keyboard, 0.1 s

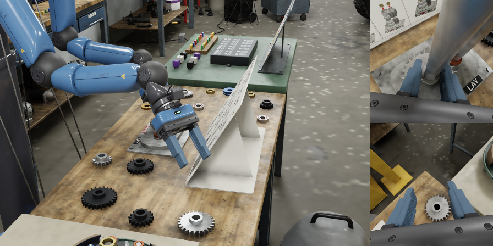R 10 540 961, 43 68 -59, -81 0 -59, 54. L -80 661 1471, 36 68 -64, -87 0 -49, 33. Base. Camera 734, -1 43 91, 100 2 0

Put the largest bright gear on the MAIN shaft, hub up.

L> z15
